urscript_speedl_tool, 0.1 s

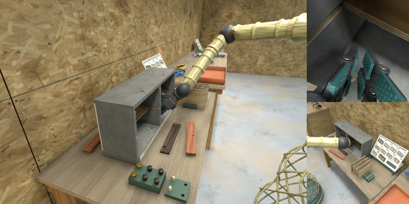R 14 540 1001, -70 71 8, 13 1 99, 10. Base. Camera 632, -1 42 91, 100 1 0

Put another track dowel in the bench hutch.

speedl(in_tool([-0.034, -0.003, 0.027, 0.00, 0.00, 0.00]), a=5)
rq_move(255)
set_base([0.000, 0.000, 0.00])
